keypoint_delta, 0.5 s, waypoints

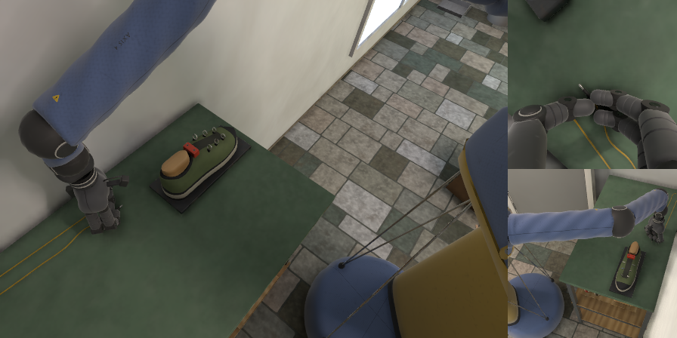R -341 791 353, 0 100 -1, 21 -1 -98, 0, tips 0 -9 158, 15 6 160, -15 13 158. Base. Camera 792, 4 84 54, 100 -5 0

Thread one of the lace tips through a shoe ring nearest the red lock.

R514456537502501499496501498t500502500i500498499m500500501
